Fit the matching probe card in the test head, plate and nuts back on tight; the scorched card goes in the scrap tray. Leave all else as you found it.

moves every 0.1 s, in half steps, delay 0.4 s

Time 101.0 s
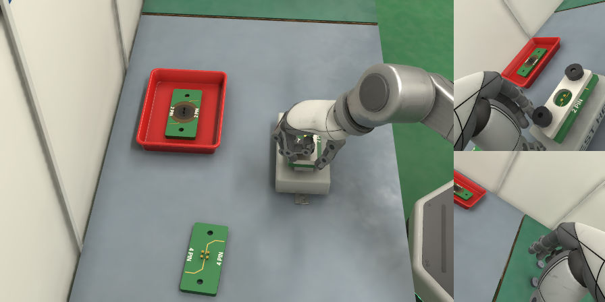C549 R570663530500600500402500522104t509490633i525612635m507613635r489613631e623624607 L534696424499600500588501452034t515471634i526414637m507427635r489455565e612640342

L445500494502490499500i500499501m500505499
L444500461500490500500m500501500r500501502
L453498442500488500500i500498500m500498500
L465498439499488503500t501492500
L509500453499488503500t502489500
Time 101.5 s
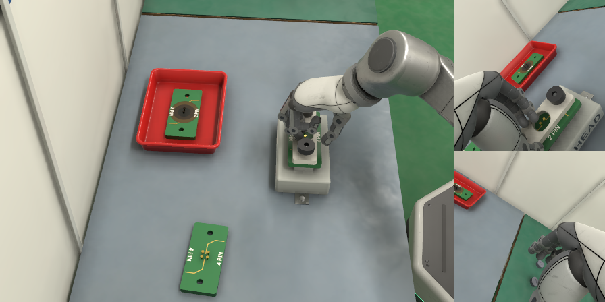C549 R570663531500600500402500522104t509490633i525612635m507613635r489613631e623624607 L532697433500600500592500461027t515472634i526428635m507428635r489456569e603641347

L553498475498488501500m500499501
L566494515500490500500t500499500
L553496549500490500500t500501499r500500501
L537500572499490498500t500502500
L524500573499490498500i500513499
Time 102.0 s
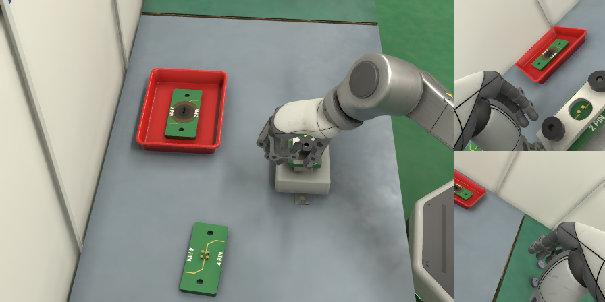C549 R569663530500600500402500522104t509490633i525612635m507613635r489613631e623624607 L530697421500600500596500471029t515471634i526426635m507426635r489457571e610641343

L494500555499490498500i499512498m501511497e440506536
L462500522500490500500i500503500m500513497
L450498481500490500500i500499500m500504499
L456500447500488500500m500500501
L468498432500488500500m500498501
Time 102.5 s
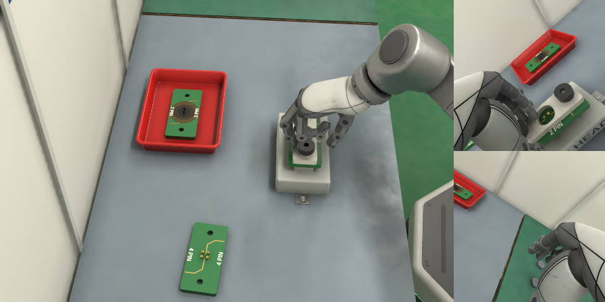C549 R570663531500600500402500522104t509490633i525612635m507613635r489613631e623624607 L536697434500600499598500482031t515473634i526428635m507424636r489457572e600642348

L481498430501488502500t501492499i500499500
L521498456501490502500t502488498
L558498489500488500500
L562496530498488501500t500499500
L542498561498488501500
